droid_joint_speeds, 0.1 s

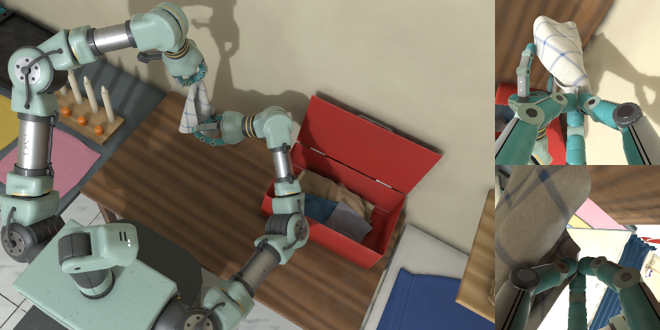R joints 75 12 -46 72 142 -101 -108, 529 85 211, -26 84 -47, -95 -30 0, 2, tips 0 -9 148, 8 5 148, -7 4 148. L joints 138 21 -105 75 151 -109 -35, 551 118 395, 37 -4 -93, 48 86 16, 0, tips 0 8 148, 5 -3 147, -5 -5 148. Torso joints 244. Base. Camera -84 -304 1232, 49 18 -85, 49 -87 10

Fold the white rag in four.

[0.00, 0.00, 0.00, 0.00, 0.00, 0.00, 0.00, 1.00, 0.000, 0.018, -0.004, -0.016, -0.006, -0.002, 0.012, -0.006, -0.002, 0.00, 0.00, 0.00, 0.00, 0.00, 0.00, 0.00, 0.87, 0.000, 0.000, 0.000, 0.000, 0.000, 0.000, 0.000, 0.000, 0.000, 0.000, 0.000, 0.000, 0.00]
